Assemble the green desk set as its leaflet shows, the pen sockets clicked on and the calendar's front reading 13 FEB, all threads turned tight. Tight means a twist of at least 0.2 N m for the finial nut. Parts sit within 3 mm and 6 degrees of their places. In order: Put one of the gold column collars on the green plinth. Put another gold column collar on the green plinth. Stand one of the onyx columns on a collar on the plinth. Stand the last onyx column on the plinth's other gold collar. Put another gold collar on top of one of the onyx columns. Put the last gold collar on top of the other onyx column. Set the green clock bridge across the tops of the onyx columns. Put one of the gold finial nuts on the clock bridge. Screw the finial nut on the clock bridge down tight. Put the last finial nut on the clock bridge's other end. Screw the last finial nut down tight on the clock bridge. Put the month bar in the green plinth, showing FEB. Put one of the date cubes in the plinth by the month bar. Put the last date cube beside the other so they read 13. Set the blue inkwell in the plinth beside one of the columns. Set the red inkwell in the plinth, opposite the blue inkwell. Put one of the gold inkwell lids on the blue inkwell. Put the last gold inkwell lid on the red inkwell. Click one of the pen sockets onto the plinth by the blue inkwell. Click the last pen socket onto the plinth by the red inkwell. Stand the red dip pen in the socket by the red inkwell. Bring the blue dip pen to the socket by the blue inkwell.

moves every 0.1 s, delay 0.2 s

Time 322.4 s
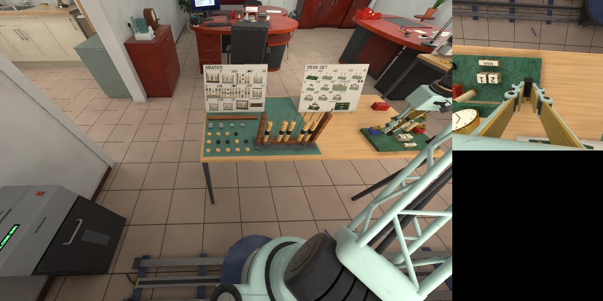C552 R729649403501599513400501505019e652502327

R501502493518498500500
R501503494517498500500
R501503493516499501500
R501503494516499501500
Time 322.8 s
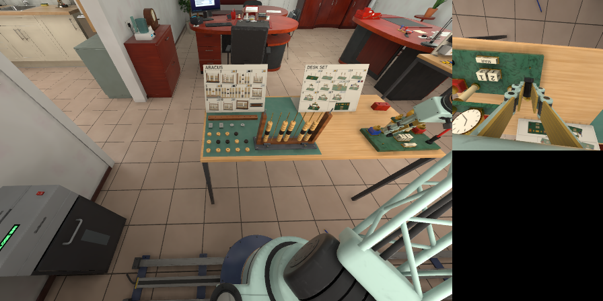C552 R728650400502591541400501503019e654495313

R501503494516499500500
R500503494517499500500
R500504494519498501500
R501505493521498501500
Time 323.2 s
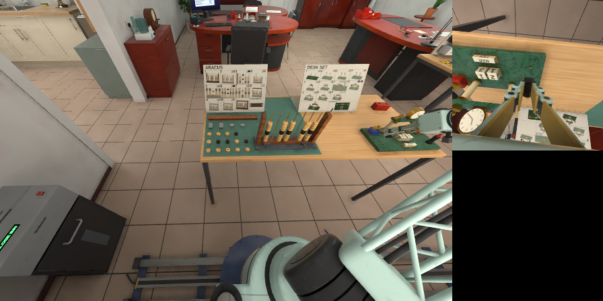C552 R728651397502580560400501502019e660495305

R501504493522498501500
R501504494522498500500
R501504494521498500500
R501505493521499501500
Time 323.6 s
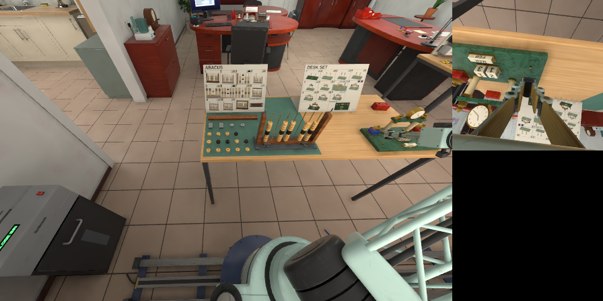C552 R728652395501563577400500501019e668501300

R500505493522498501500
R501505493522498501500
R501505493522498501500
R501504493520498501500
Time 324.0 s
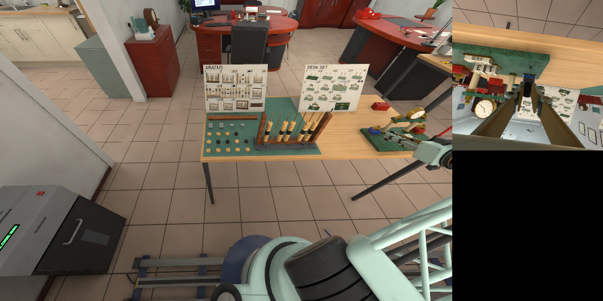C552 R728653393500540592400501499019e680514295

R500504495518499501500
R500503496513499501500
R500503497508500500500
R500502498505500500500
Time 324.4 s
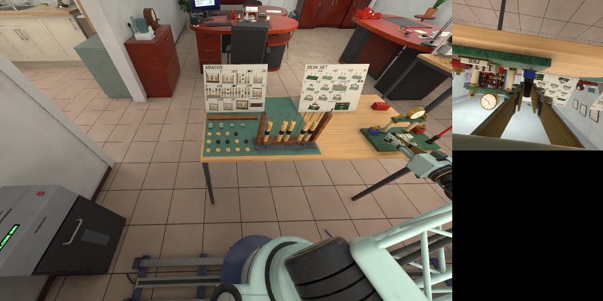C552 R729655390497515599400500497019e692532293

R500501500503500500500
R500501500
R500500500501499500500
hold
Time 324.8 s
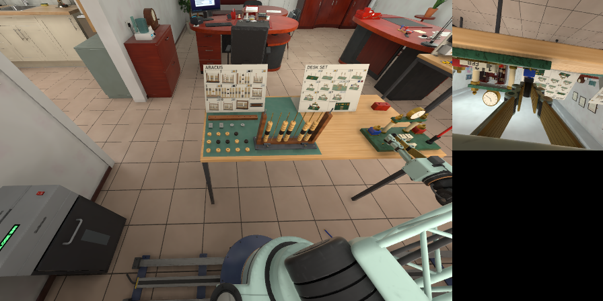C552 R729655389497506600400500497019e695538292

hold
hold
hold
R499500500
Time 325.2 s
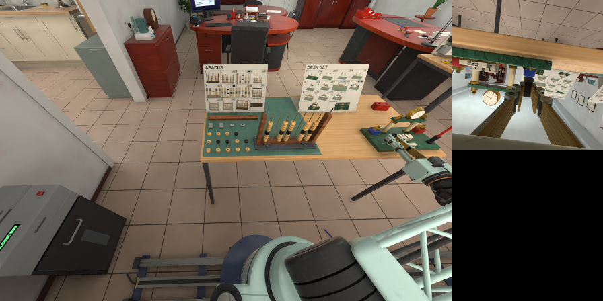C552 R729655389496505600400500496019e695539292

hold
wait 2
R500505499
R499510498
R500511499
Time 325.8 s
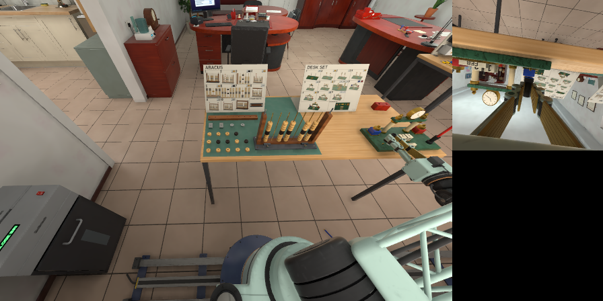C552 R728655389496505600400500496019e696539292

R500509500
R500508500
R499508499
R500508500
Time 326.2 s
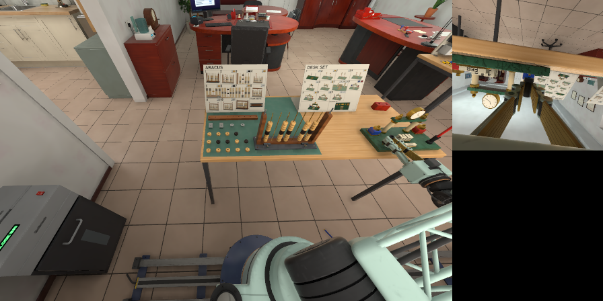C552 R728659389496505600400500496019e697543293

R500509500
R500508500
R500507500
hold
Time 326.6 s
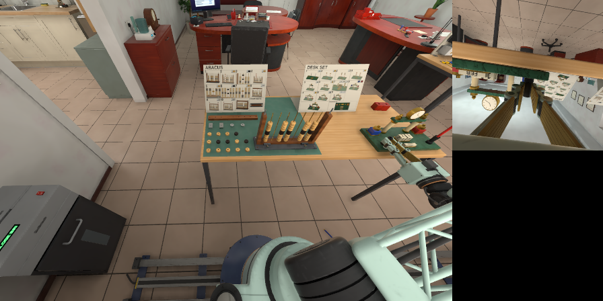C552 R729661389496504600400501496019e698545293

hold
R500502500
R500500500
hold
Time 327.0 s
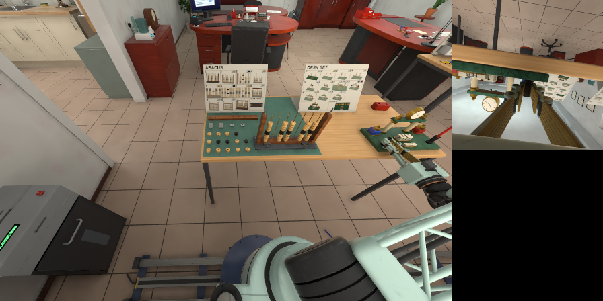C552 R729662389496505600400500496019e698546293

R500499500
hold
hold
R500499499500500500515
hold
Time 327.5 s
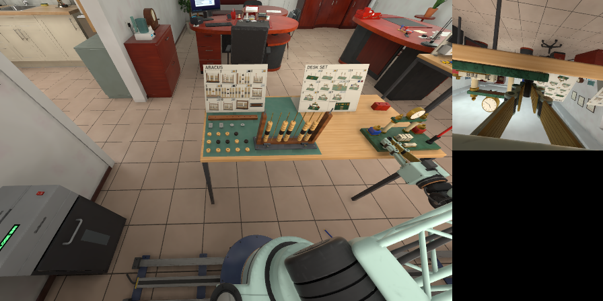C552 R728662389496505600400500496019e698545293

hold
hold
hold
hold
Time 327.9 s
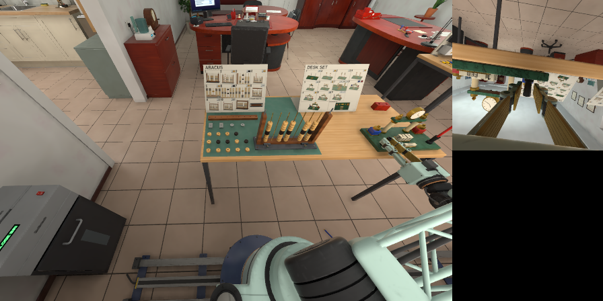C552 R728662389496505600400500496034e698545293

R500500495
R500499484
R501498473
R502498466498499500500
R502498460496498500500
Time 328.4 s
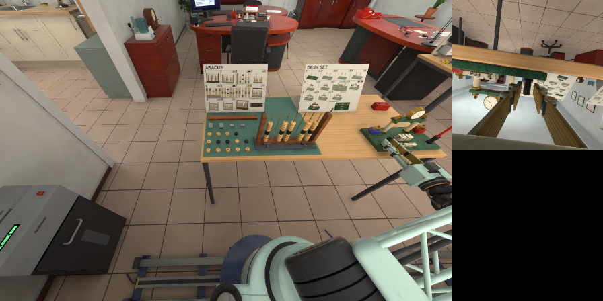C552 R728662382497506600400500497034e699544288

R502497451493496500500
R502500445491495500493
R503503443490494499500
R503511445489494499500
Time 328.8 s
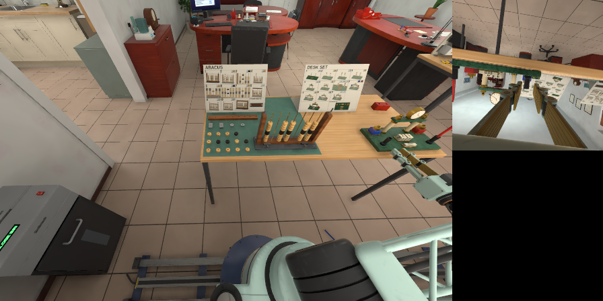C552 R729661363494514599400500494034e700537272

R503519447489494499500
R503527451489494499500
R503535456489494499500
R502543463489494498500
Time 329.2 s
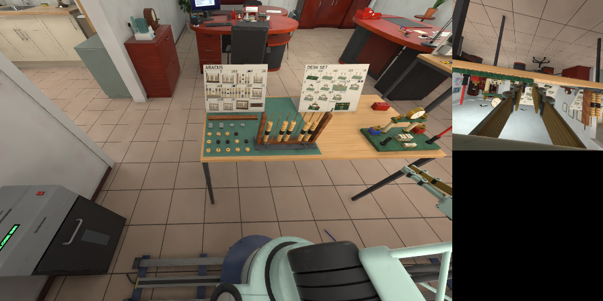C552 R730668340488528595401500487027e701534256

R502549470489495498500
R501553475488495498500
R501553479488495498500
R501554481488496497500
